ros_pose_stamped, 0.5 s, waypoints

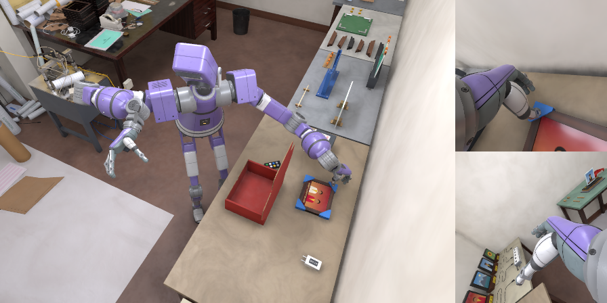R 464 -345 454, 91 20 -35, 19 -98 -6, 96, tips 15 -12 123, 21 106 124, 4 106 125, -13 107 122. L 499 560 42, 4 1 -100, 6 -100 0, 43, tips 15 -17 124, 24 -75 125, 6 -75 125, -10 -40 66. Base. Camera 1137 -192 1269, -61 18 -77, 27 96 1
right_pose: {position: {x: 0.4639, y: -0.3453, z: 0.4536}, orientation: {x: -0.819, y: -0.062, z: -0.564, w: 0.082}}
right_gripper: {position: 0.0960}
right_thumb: {thumb_x: 0.0150, thumb_y: -0.0120, thumb_z: 0.1231}
right_index: {index_x: 0.0211, index_y: 0.1057, index_z: 0.1242}
right_middle: {middle_x: 0.0040, middle_y: 0.1063, middle_z: 0.1253}
right_ring: {ring_x: -0.0125, ring_y: 0.1067, ring_z: 0.1216}
left_pose: {position: {x: 0.4988, y: 0.5602, z: 0.0424}, orientation: {x: -0.999, y: -0.029, z: -0.022, w: 0.003}}
left_gripper: {position: 0.0427}
left_thumb: {thumb_x: 0.0154, thumb_y: -0.0175, thumb_z: 0.1242}
left_index: {index_x: 0.0238, index_y: -0.0750, index_z: 0.1253}
left_middle: {middle_x: 0.0061, middle_y: -0.0752, middle_z: 0.1248}
left_ring: {ring_x: -0.0098, ring_y: -0.0404, ring_z: 0.0660}
base: {forward: 0.0000, left: 0.0000, turn_left: 0.000}

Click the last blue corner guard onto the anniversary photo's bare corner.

right_pose: {position: {x: 0.4636, y: -0.3454, z: 0.4536}, orientation: {x: -0.819, y: -0.063, z: -0.564, w: 0.082}}
left_pose: {position: {x: 0.4986, y: 0.5624, z: 0.0155}, orientation: {x: -1.000, y: -0.027, z: 0.001, w: -0.002}}
left_gripper: {position: 0.0413}
left_thumb: {thumb_x: 0.0147, thumb_y: -0.0192, thumb_z: 0.1249}
left_index: {index_x: 0.0239, index_y: -0.0749, index_z: 0.1253}
left_middle: {middle_x: 0.0061, middle_y: -0.0753, middle_z: 0.1247}
left_ring: {ring_x: -0.0098, ring_y: -0.0404, ring_z: 0.0663}
